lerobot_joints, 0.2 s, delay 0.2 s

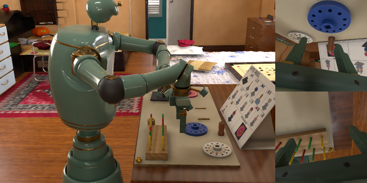R joints 93 66 -84 107 125 -113 75, 461 -348 180, -1 -1 -100, 6 -100 1, 110. L joints 87 15 -100 104 56 -66 84, 506 -76 117, 51 -43 -74, 65 76 0, 57. Torso joints 312. Base. Camera 381 -1464 730, -7 93 -35, 100 7 -3
{"right_j1.pos": 92.8, "right_j2.pos": 65.7, "right_j3.pos": -83.9, "right_j4.pos": 106.9, "right_j5.pos": 125.2, "right_j6.pos": -112.8, "right_j7.pos": 74.7, "right_grip.pos": 100, "left_j1.pos": 87.4, "left_j2.pos": 15.4, "left_j3.pos": -100.4, "left_j4.pos": 103.9, "left_j5.pos": 56.3, "left_j6.pos": -66.4, "left_j7.pos": 83.5, "left_grip.pos": 52, "t1.pos": 312.0, "forward.pos": 0.0, "left.pos": 0.0, "turn_left.pos": 0.0}

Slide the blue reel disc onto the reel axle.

{"right_j1.pos": 93.0, "right_j2.pos": 65.8, "right_j3.pos": -83.9, "right_j4.pos": 107.1, "right_j5.pos": 125.3, "right_j6.pos": -112.9, "right_j7.pos": 74.8, "right_grip.pos": 100, "left_j1.pos": 83.5, "left_j2.pos": 11.1, "left_j3.pos": -101.3, "left_j4.pos": 98.6, "left_j5.pos": 51.7, "left_j6.pos": -72.7, "left_j7.pos": 95.1, "left_grip.pos": 52, "t1.pos": 311.2, "forward.pos": 0.0, "left.pos": 0.0, "turn_left.pos": 0.0}
